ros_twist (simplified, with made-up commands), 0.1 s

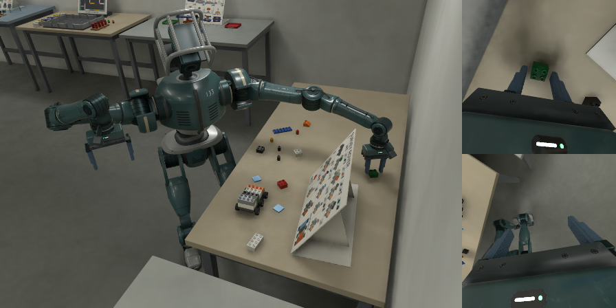R 369 -361 305, 0 0 -100, 0 -100 0, 110. L 505 621 29, 0 1 -100, -31 -95 -1, 47. Base. Camera 1444 -289 996, -78 25 -58, 35 93 -7

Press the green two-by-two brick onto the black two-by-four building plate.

right_twist: {linear: {x: 0.000, y: 0.000, z: 0.000}, angular: {x: 0.00, y: 0.00, z: 0.00}}
right_gripper: {position: 0.110}
left_twist: {linear: {x: 0.001, y: 0.000, z: -0.026}, angular: {x: 0.00, y: 0.00, z: 0.00}}
left_gripper: {position: 0.047}
cmd_vel: {linear: {x: 0.000, y: 0.000}, angular: {z: 0.00}}
